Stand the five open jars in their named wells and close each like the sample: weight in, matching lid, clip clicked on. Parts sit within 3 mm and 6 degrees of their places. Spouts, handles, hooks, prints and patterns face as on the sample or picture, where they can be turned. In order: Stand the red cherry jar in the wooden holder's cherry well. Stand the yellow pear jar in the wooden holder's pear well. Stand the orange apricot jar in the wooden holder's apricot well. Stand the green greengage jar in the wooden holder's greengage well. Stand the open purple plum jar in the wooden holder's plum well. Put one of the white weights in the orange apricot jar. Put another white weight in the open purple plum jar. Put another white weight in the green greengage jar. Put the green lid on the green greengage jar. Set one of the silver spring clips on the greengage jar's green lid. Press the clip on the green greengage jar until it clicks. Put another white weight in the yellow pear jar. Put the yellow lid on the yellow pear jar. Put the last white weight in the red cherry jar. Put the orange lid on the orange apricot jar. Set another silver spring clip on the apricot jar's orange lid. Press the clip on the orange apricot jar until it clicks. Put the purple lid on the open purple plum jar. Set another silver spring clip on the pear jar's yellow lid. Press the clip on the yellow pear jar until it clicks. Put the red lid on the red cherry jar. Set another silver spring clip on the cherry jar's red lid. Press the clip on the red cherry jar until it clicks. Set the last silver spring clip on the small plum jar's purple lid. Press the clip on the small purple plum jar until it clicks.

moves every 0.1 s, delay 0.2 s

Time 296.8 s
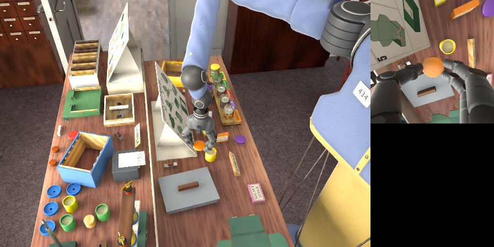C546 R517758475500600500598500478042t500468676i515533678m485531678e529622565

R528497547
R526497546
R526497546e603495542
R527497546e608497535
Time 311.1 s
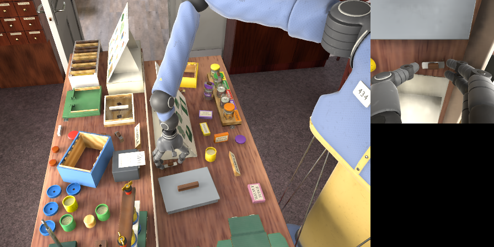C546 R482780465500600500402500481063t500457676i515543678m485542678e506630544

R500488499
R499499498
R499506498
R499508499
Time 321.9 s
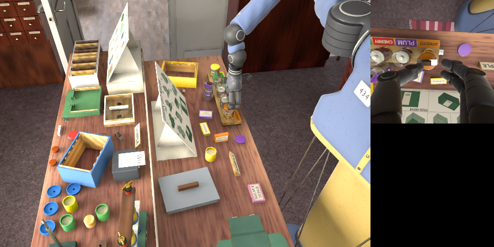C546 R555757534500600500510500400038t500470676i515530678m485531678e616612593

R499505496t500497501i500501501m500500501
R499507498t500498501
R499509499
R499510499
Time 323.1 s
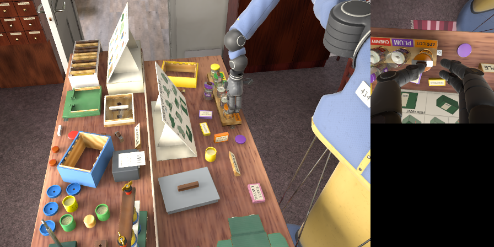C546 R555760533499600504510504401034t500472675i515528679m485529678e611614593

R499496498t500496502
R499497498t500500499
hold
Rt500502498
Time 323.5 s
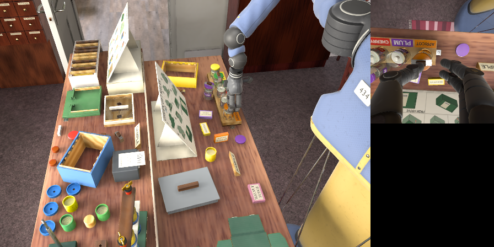C546 R555758533500600501510501401038t500468679i515528679m485529678e614613593

hold
hold
R499497498
R500492496
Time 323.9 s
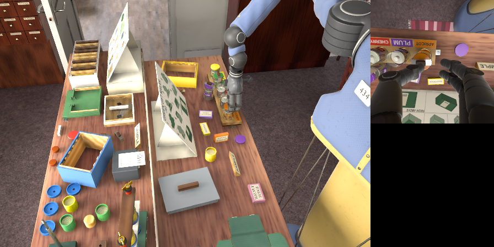C546 R555758532500600500510500401036t500470677i515528679m485529678e615613593

R504490488
R508491478t500496500i500504500m500504500e529496499
R511501468500503500500t500487500i500512500m500512500e518501500
R513514462499506500500i500512500m500512500
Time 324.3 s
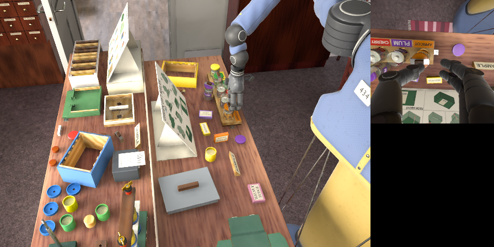C546 R557754528500600500510500400037t500469677i515529679m485529678e614612593

R514526461499508499500e495507500
R513534464500509499500e487512499
R511538469500509499500e484512499
R510538474499507500500e484507498
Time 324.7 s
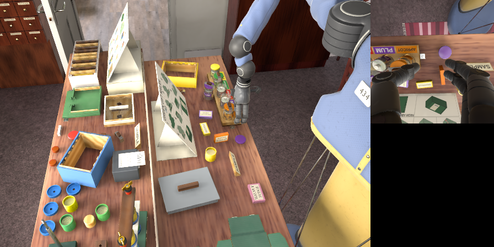C546 R563763513500600501499501400060t500458676i515541679m485541678e597618592

R508533481499504500500e488503499
R505525488e495499499
R502517493e501493501
R501511496e513493504
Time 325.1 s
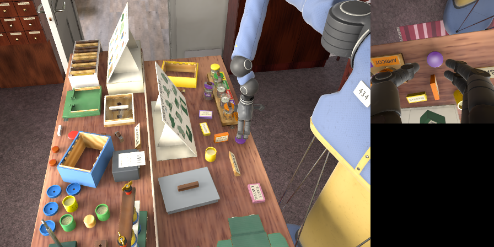C546 R566777505500600501492501400061t500457676i515541679m485541678e575622588

R500506497e524494508
Re530493509
hold
hold
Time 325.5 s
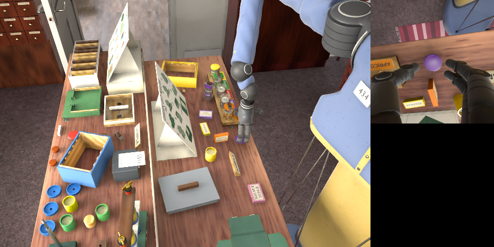C546 R566780505500600500492500400061t500457676i515541679m485541678e570622586

hold
R499506498
R499512498e512496504
R499518498e501497501
R499519498e497497500
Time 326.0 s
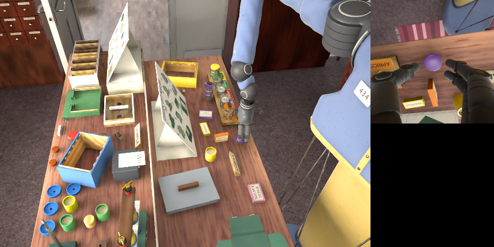C546 R566781504500600500492500400061t500457676i515541679m485541678e567622585

R500516498e503498501
R499510499500501500500e510496504
R499505498
Ri500501500
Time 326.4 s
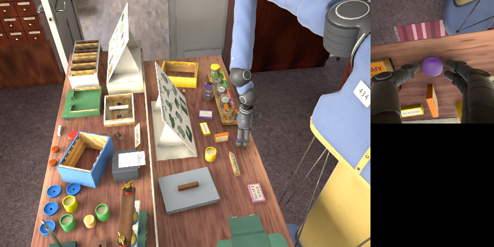C546 R566788504500600500492500400061t500457676i515541679m485541678e558624582

hold
Rm500501500
hold
Ri500502500
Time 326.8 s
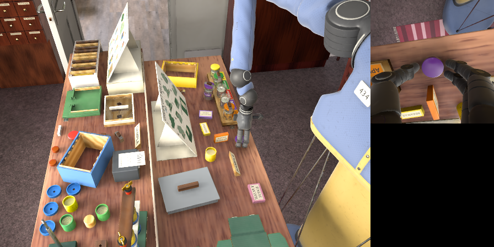C546 R566788504500600500492500400061t500457676i515541678m485541678e559624582

R499501498t500504500i500496500m500496500
Rt500505500i500495500m500495500
Rt500505500
Rt500505500i500495500m500495500
Rt500505500i500495500m500495500
Rt500505500i500495500m500495500
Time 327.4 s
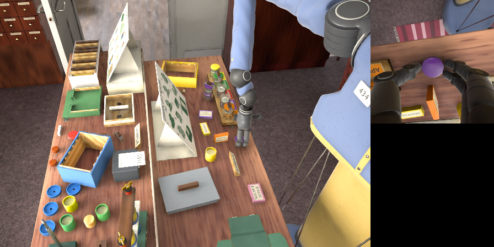C546 R566788504500600500491500400051t500463677i515536678m485537678e559624582

Rt500501500i500499500m500495500
Rt500501500m500499500
Rt500511497i500492498m500493498
Rt500522493i500484496m500485496
Rt500528490i500478494m500479494
hold
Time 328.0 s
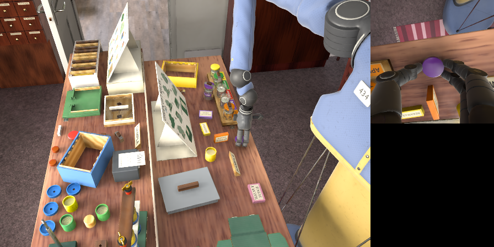C546 R566788504500600500491500400043t500467676i515534678m485533678e558624582

Ri500478494m500478494
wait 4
R500501498
hold
hold
hold
R500496498
R499490498e528485514
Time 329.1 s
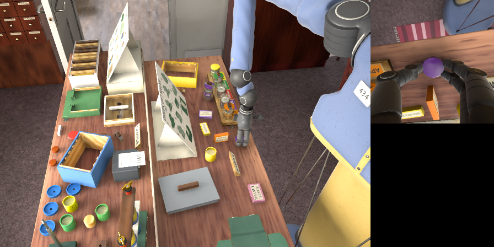C546 R566788504500600500491500400042t500468676i515533678m485532678e558624582

R498479500e539477517
R497470505
R494463514500504500500e564459520
R491460523500508499500
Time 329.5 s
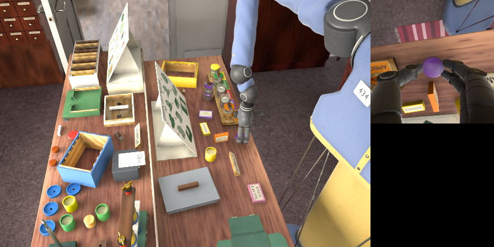C546 R566780506500600500491500400042t500468676i515533678m485532678e567619585

R489461530500512499500
R487464533500516500500
R486468535500518500500
R485471537501519500500e570463503
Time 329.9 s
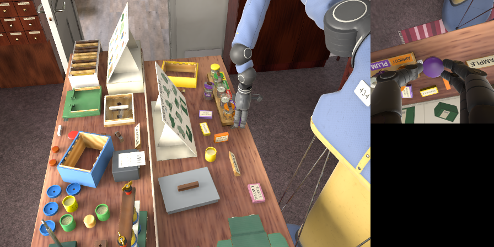C546 R563763518500600499475499403042t500468676i515533678m485532678e590604591

R484479541501519500500e566468501
R484487545501519500500e558474499
R483495548500519500500e550478498
R483500548500518500500e540484497
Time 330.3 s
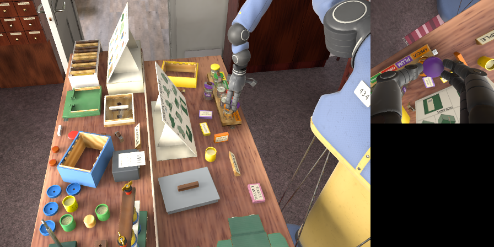C546 R557753536500600500449500414042t500468676i515533678m485532678e608594591

R483503547501515500500e535489498
R484505544501511500500e528492498
R488509536501507500500e523494499
R492512526e516497499
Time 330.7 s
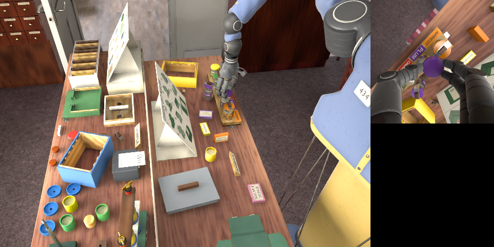C546 R550754556500600499431500427042t500468676i515533678m485532678e614593591

R495511513
R497509506
R498505501
hold
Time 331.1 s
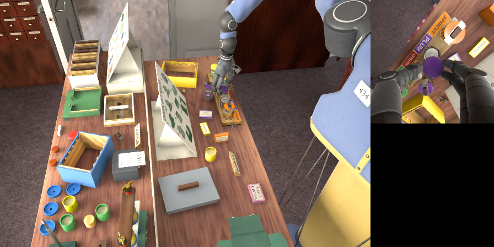C546 R548758564500600500430500429042t500468676i515533678m485532678e612594591

hold
hold
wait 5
R501502497
R505504494
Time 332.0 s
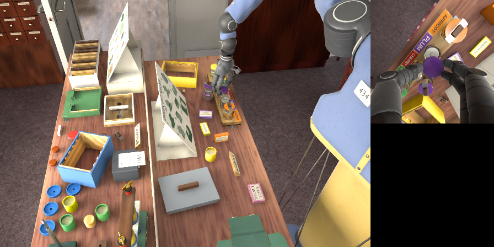C546 R548759565500600500430500429042t500468676i515533678m485532678e612594591

R508508492
R509511491
R506514493
R502514497
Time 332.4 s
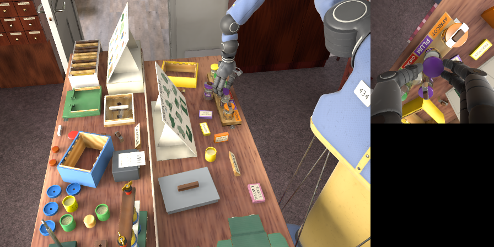C546 R551762562500600500430500429042t500468676i515533678m485532678e611595591

R500511499e514500500
R499507499
hold
hold
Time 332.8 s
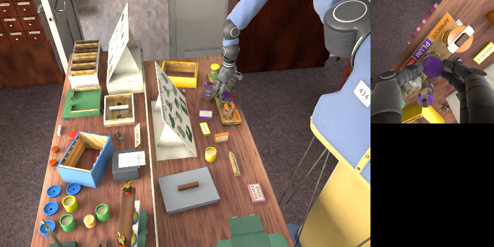C546 R552766562500600500430500429042t500468676i515533678m485532678e609597591

hold
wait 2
R499502498t500520494i500484496m500484496
Rt500507499i500494499m500494499
Rt500499500i500501500m500501500
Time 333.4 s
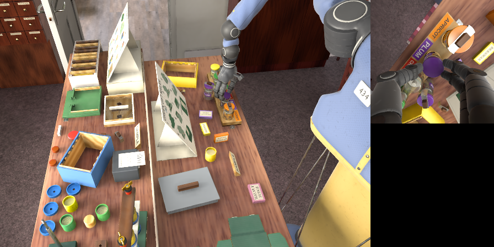C546 R552766562500600500430500429042t500468676i515533678m485532678e609597591

Rt500498500i500502500m500502500
Rt500497500i500503500m500503500
Ri500503500m500503500
Rt500498500i500503500m500503500
Ri500501500
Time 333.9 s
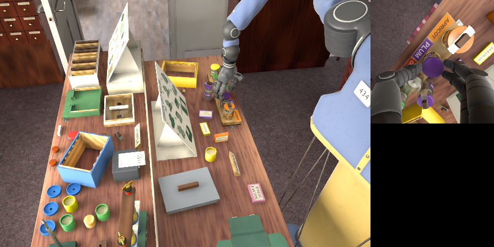C546 R552767562500600500430500429049t500464677i515536678m485535678e609597591

R499500499t500498500
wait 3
R499496499
R499490499
R497481501
